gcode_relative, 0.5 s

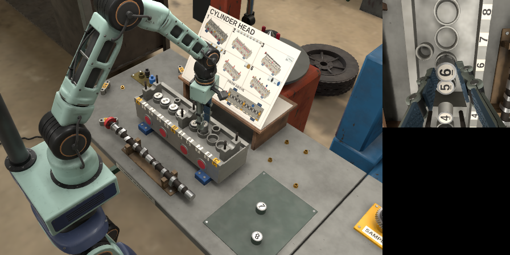R 496 -43 184, 0 0 -100, -95 -30 0, 34. Base. Camera -175 -737 1120, 47 53 -71, 75 -66 0

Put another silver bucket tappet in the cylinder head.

G91 G1 X-0.6 Y-0.8 Z-12.5 A0.0 B0.0 C0.0 S24.9
